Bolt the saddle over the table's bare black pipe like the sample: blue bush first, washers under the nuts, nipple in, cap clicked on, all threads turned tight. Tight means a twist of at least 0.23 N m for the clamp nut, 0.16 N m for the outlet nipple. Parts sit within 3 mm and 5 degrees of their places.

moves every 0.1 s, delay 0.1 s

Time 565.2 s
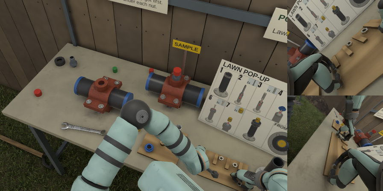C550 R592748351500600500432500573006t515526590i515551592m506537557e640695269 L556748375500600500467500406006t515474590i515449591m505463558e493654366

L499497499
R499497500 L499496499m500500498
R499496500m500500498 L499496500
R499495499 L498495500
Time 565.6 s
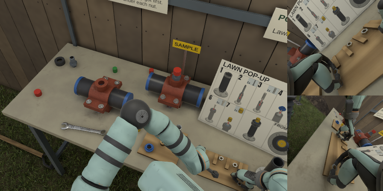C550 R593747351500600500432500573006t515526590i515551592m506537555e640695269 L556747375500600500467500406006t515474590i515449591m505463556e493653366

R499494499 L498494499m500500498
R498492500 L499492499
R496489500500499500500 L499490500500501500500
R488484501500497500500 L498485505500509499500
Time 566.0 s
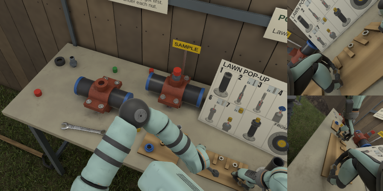C550 R592744351500600500431500573006t515526590i515551592m506537554e640693269 L556744375500600500466500406006t515474590i515449591m505463553e492651366

R479480504500495500500 L497479511500519499500e472494512
R471475506500494500500 L495475515500527500500
R466470507500493500500 L495472517500531500500
R464468507500493500500 L495470518500532500500
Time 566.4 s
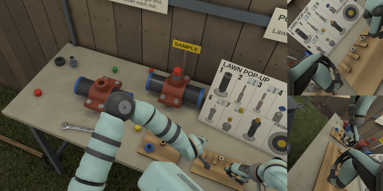C550 R581734353500600500425500566006t515526590i515551592m506537554e639692278 L554734381500600500434500425006t515474590i515449591m505463553e477649371

R464469507500492500500 L496469519500533500500
R464469506500492500500 L496469518500533500500
R465469506500493500500 L496469518501533500500
R468471506500493501500 L496469519501533500500
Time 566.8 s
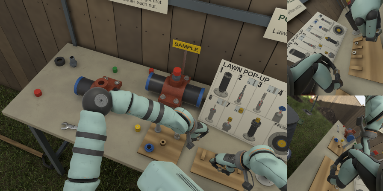C550 R565720356501600500418501557006t515526590i515551592m506537554e635687292 L553721389500600500407500465006t515474590i515449591m505463553e462651375

R470474506500493501500 L496470519500533500500
R474477505500494500500 L496471517500533499500
R477480503500496500500 L496473515500531499500
R481483502501496501500 L497476512500526500500
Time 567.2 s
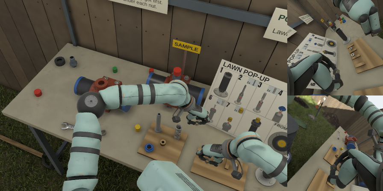C550 R554711358501600499413501550006t515526590i515551592m506537554e629683303 L551708398500600500401500512006t515474590i515449591m505463553e459663380

R485486502501497501500 L498480508500521500500e517515503
R492491500500498500500 L499489503500512500500e512512502
R497496499500499500500
L499498499
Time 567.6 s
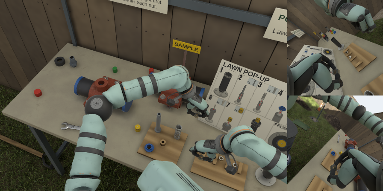C550 R550707359500600500412500547006t515526590i515551592m506537554e627681306 L551703401500600500405501531006t515474590i515449591m505463553e463667381

hold
hold
hold
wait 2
R500499499 L500498499
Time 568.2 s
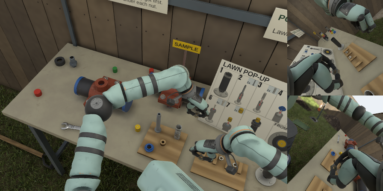C550 R550707359500600500412500547006t515526590i515551592m506537554e627681306 L551704401500600500405500531006t515474590i515449591m505463553e463666381

hold
hold
hold
B500502500
B502507500
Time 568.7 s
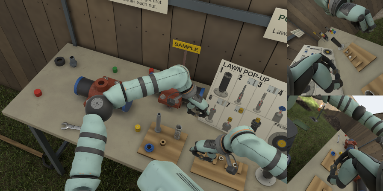C550 R550707359500600500412500547006t515526590i515551592m506537554e627681306 L551703401500600500405500531006t515474590i515449591m505463553e463666381

B504515500
B506524500
B508532500
R499500501 B510540501
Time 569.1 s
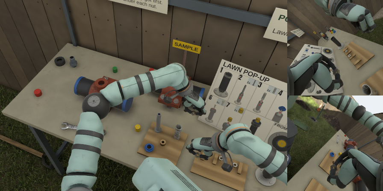C550 R545707362500600500412500547006t515526590i515551592m506537554e622681310 L547703404500600500405500531006t515474590i515449591m505463553e459667385

B511546500
B513550500
B514555500
B515560500
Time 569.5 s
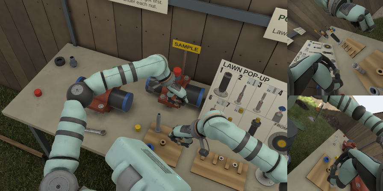C550 R527708376499600500412499547006t515526590i515551592m506537554e601681325 L528703418500600500405500531006t515474590i515449591m505463553e437666400

B516564500
B516566501
B517567501
B517567500
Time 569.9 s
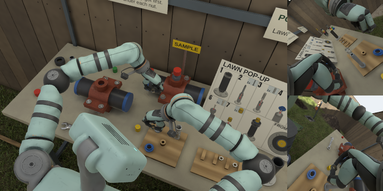C550 R506707392500600500412500547006t515526590i515551592m506537554e582681339 L506703434500600500405500531006t515474590i515449591m505463553e419667414

B517566500
B516564500
B515562500
B514559500
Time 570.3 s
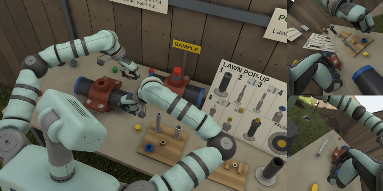C550 R479707412500600500412500547006t515526590i515551592m506537554e553681361 L480703454500600500405500531006t515474590i515449591m505463553e389666436

B514554500
B513548500
L502499498 B511542501
B509536501
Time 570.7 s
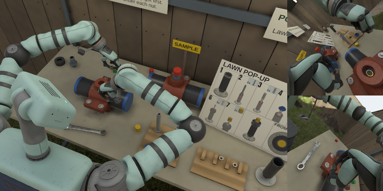C550 R459707426500600500412500547006t515526590i515551592m506537554e535681374 L460704468501600500405501531006t515474590i515449591m505463553e371666449

B507528500
B505520500
B503512500
B501505500
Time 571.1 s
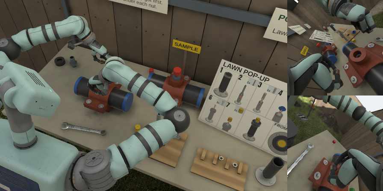C550 R450707433500600500412500547006t515526590i515551592m506537554e528681380 L451703475501600500405501531006t515474590i515449591m505463553e364666454

Ri502492495m500501499
hold
hold
hold
